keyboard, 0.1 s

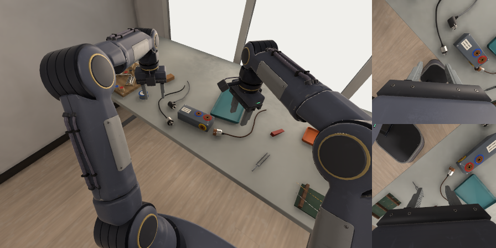R 185 445 433, -1 100 0, -36 0 93, 57. L -130 467 571, 0 100 -1, 100 0 10, 57. Camera 655, 0 75 66, 100 0 0

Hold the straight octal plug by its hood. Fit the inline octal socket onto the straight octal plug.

R> a4 f11 w9 e4 L> d5 f9 w3 q3
